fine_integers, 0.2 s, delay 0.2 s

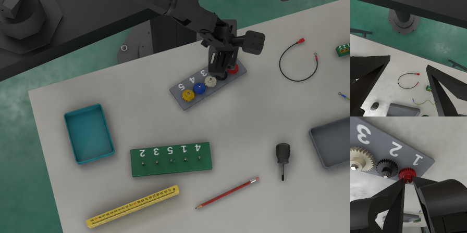R 426 -19 34, 23 29 -93, -78 63 0, 13. L 313 111 172, -5 1 -100, 5 100 1, 66. Camera 951 -413 1416, -31 13 -94, 42 91 -1
42561,-1946,3355,-12058,25138,2382,1321,31342,11099,17160,-767,-30856,-184,6600

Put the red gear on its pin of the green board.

42519,-2015,3608,-12083,25164,2356,301,31344,11097,17158,-788,-30861,-169,6600
